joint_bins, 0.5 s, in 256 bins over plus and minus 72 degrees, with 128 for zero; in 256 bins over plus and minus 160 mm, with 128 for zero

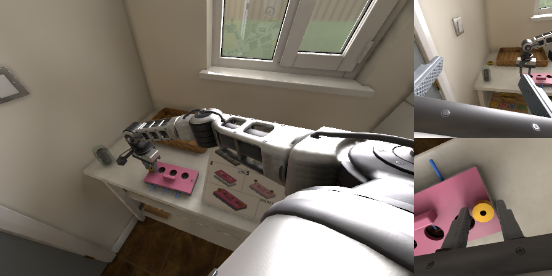R joints 72 3 -97 39 -96 72 -80, 559 -67 53, 0 0 -100, 88 48 0, 38. L joints -5 38 64 113 114 -87 121, 339 423 423, 77 -63 -7, -61 -71 -35, 110. Torso joints 475. Base. Head -36 42. Camera 108 -49 574, 60 -44 -67, -59 -81 0

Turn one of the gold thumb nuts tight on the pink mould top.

129 128 126 129 129 127 24 89 128 128 128 128 128 128 128 255 128 128 128 128 128 128
